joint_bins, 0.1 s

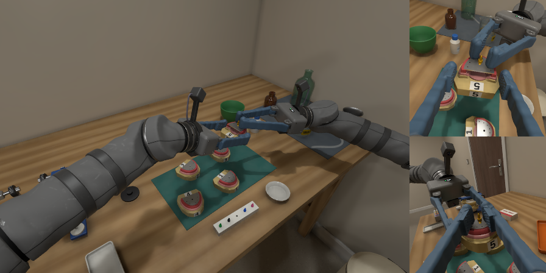R joints 32 29 -41 91 -64 53 -97, 550 25 193, 14 99 8, 99 -14 0, 13. L joints 54 54 -70 111 -88 29 -42, 545 55 163, 35 -85 -39, -93 -37 0, 67. Camera 141 283 508, 74 -27 -62, -34 -94 0

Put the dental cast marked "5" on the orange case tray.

129 132 128 132 127 127 133 27 128 128 128 128 128 128 128 117
